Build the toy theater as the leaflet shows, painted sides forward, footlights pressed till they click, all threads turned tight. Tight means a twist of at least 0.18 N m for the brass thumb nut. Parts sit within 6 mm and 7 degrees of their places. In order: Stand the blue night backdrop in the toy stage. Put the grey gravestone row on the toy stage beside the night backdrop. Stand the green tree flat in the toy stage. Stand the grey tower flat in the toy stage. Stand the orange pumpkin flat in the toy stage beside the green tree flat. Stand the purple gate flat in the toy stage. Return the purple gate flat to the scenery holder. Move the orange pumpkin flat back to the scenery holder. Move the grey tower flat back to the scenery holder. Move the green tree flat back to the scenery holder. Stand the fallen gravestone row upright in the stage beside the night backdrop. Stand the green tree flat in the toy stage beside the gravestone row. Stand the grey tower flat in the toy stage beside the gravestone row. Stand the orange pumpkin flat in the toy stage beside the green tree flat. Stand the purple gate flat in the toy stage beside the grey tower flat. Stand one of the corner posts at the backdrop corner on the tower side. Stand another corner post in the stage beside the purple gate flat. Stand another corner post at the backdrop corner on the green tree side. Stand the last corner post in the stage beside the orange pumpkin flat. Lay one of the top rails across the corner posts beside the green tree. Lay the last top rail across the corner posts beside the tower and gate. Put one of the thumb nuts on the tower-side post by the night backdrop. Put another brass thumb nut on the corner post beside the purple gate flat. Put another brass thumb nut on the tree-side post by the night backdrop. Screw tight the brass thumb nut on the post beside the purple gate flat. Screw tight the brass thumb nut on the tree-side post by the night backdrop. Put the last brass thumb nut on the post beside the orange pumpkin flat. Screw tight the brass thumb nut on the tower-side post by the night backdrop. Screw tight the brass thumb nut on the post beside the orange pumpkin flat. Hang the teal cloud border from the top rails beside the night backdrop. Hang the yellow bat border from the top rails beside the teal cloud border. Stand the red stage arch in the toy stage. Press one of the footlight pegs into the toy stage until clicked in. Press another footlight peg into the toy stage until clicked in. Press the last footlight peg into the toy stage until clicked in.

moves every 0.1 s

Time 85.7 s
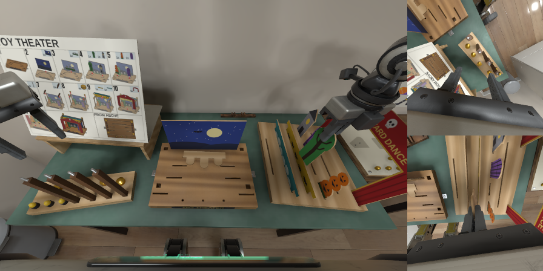C552 R579582312501600500598499519003e625520257 L416563292500600500430500429060e369523240 E500552

R444494500499479500500
R443496501500478501500
R444498501500478501500e473486541
R444499500500478501500e468486541
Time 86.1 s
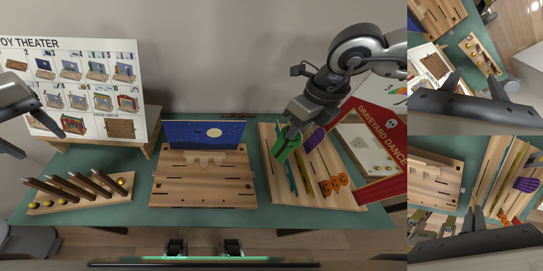C552 R555580312501600500587499549003e615514275 L416563292500600500430500429060e369523239 E500552

R444500500500479501500e464489540
R444501500499479501500
R444502501500478500500
R444503501500478500500
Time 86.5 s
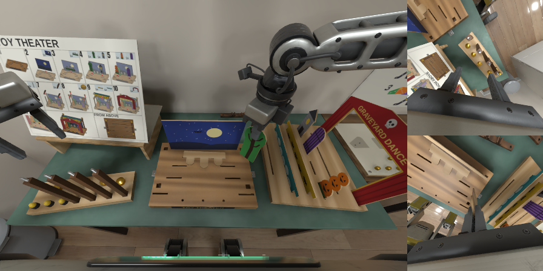C552 R530580312501600500566499575003e597511292 L416563292500600500430500429060e369523239 E500552

R444504500500479501500
R444506500500479501500e449502525
R444507500500478501500e447503521
R444508500500478501500
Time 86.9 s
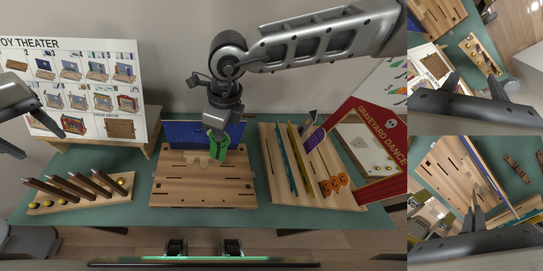C552 R506583312501600499539500592003e575512303 L416564292500600500430500429060e369523239 E500552

R445510501500479500500
R447513501500480500500
R450515501501481501500
R462515500501485501500
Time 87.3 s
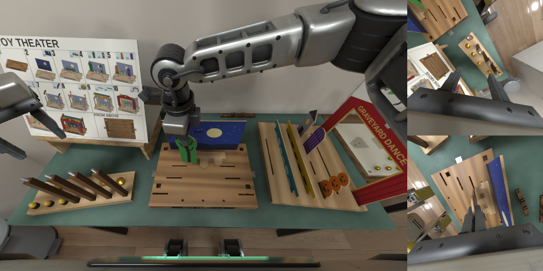C552 R483588312501600499509500600003e553517307 L416564292500600500430500429060e369523239 E500552

R477514500500490501500
R489511501
R496507501500499500500
R500503501
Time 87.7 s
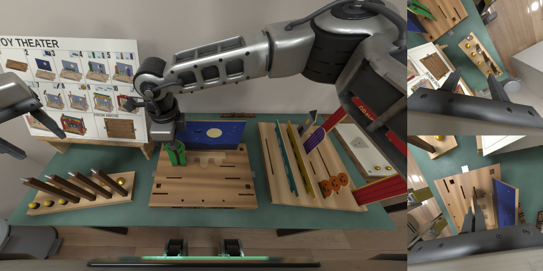C552 R476593311501600499500501600003e546521307 L416564292500600500430500429060e369523239 E500552

hold
hold
R500500500
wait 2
R500501500
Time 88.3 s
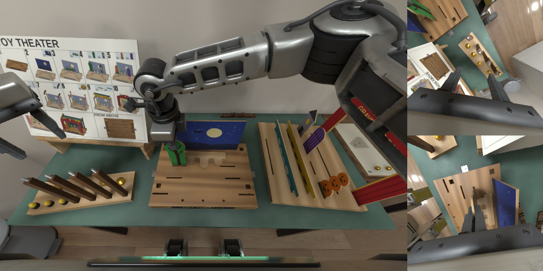C552 R476593312501600500500500600003e546521307 L416564292500600500430500429060e369523239 E500552

R500504500
R499506500
R499506501
R499505501
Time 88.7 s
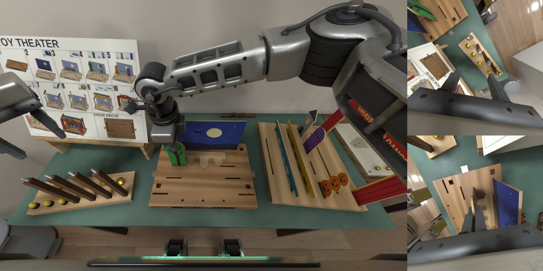C552 R476595312501600499500501600003e545522307 L416564292500600500430500429060e369523239 E500552

R500505500
R500506500
R500506500
R500506500
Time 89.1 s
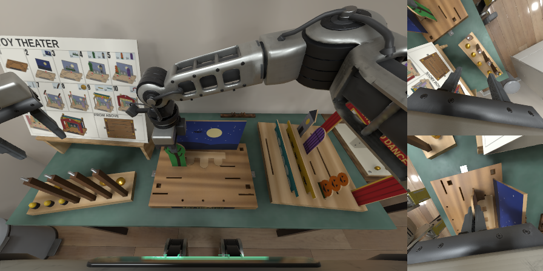C552 R476598312501600500500500600003e545524307 L416564292500600500430500429060e369523239 E500552

R500506500
R500505500
R500503500
hold
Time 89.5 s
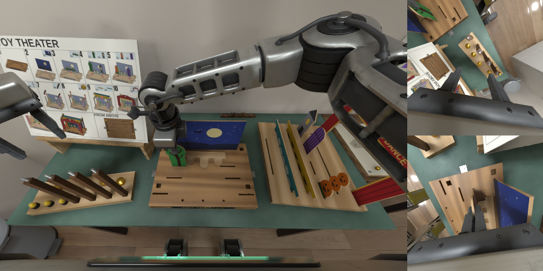C552 R476600312501600500500500600003e545525307 L416564292500600500430500429060e369523239 E500552

hold
R500501500500500500521
hold
hold
hold
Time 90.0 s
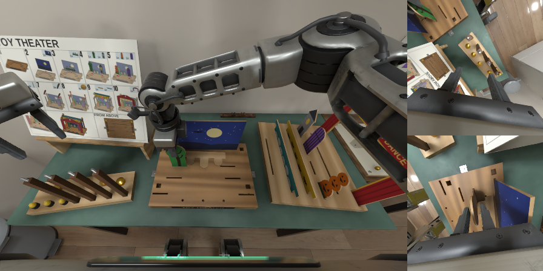C552 R476600312501600499500501600024e545525307 L416564292500600500430500429060e369523239 E500552

R500494500
R500485500
R506474502500502500500
R515465505500506500500
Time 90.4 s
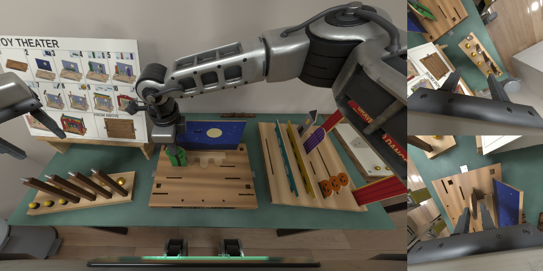C552 R477594312501600500501500600024e546522307 L416564292500600500430500429060e370523239 E500552

R527463509500510500506
R537467512500513500500
R544475514500516500500e541482495
R547481515500518500500e544485492
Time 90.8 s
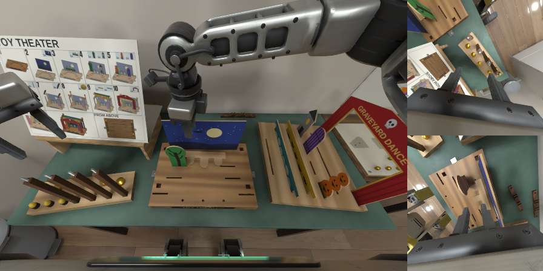C552 R491580317501600500520500598030e562513306 L416564292500600500430500429060e369523239 E500552

R549487515500519500500e544490490
R550490516500519499500
R551493516500519499500
R551495516500519500500
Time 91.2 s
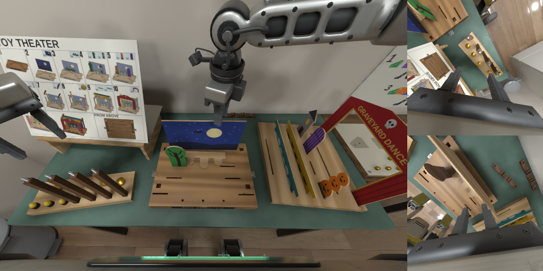C552 R513575324501600500547500588030e580510301 L416564292500600500430500429060e369523239 E500552

R551497516500519500500
R551498517500519500500
R551500517500519499500
R551501516500519499500
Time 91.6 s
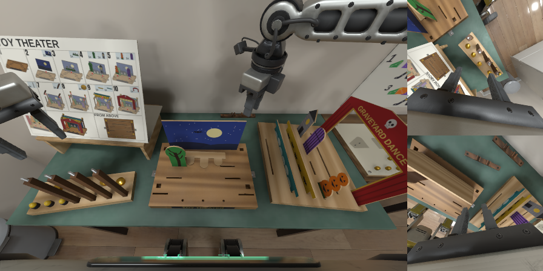C552 R535574331500600500570500571030e596511293 L416564292500600500430500429060e369523239 E500552

R551503516500519500500e524503482
R551504517500519500500e521504483
R551505517500519500500e518503484
R551506516500519499500e516506486
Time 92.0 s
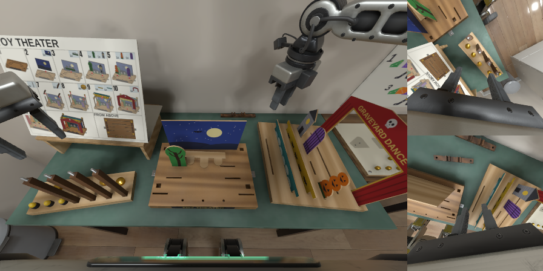C552 R557576339500600499588500548030e606513286 L416563292500600500430500429060e369523239 E500552

R551506516500518499500e514507487
R550508516500518500500e510507491
R550510516501519500500
R550512516501519499500
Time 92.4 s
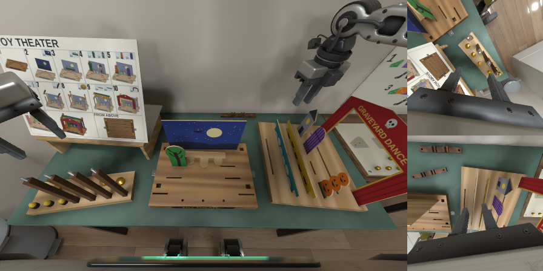C552 R579579346500600500598500522030e611516281 L416563292500600500430500429060e369523239 E500552

R548514516500518499500
R546516515500517500500
R538517512500514500500
R526515508501509499500
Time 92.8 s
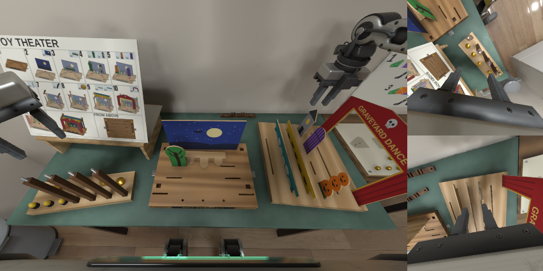C552 R599586352500600499600500497030e611520282 L416563292500600500430500429060e369523239 E500552

R513512505501505499500
R505508503
R501505501
R500501500500500500500
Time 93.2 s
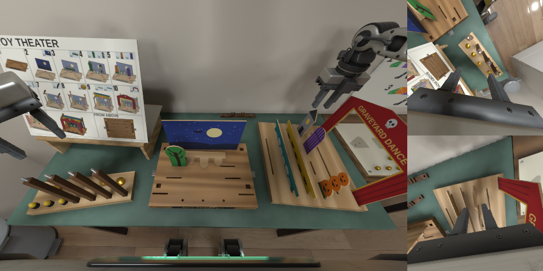C552 R602590353500600500600500493030e610522283 L416563292500600500430500429060e369523239 E500552

R500500500
hold
hold
hold
R500507500
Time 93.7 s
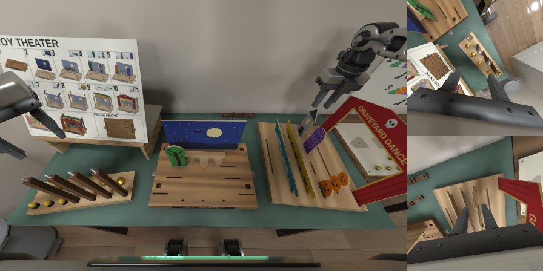C552 R602590354500600500600500492030e610522283 L416563292500600500430500429060e369523239 E500552

R500515500
R500521499
R500521499
R500518499
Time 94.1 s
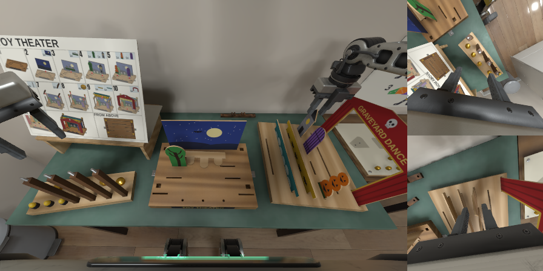C552 R602598353500600500600500492030e610525283 L416563292500600500430500429060e369523239 E500552

R500513500
R500507500500501500500
hold
R500500500
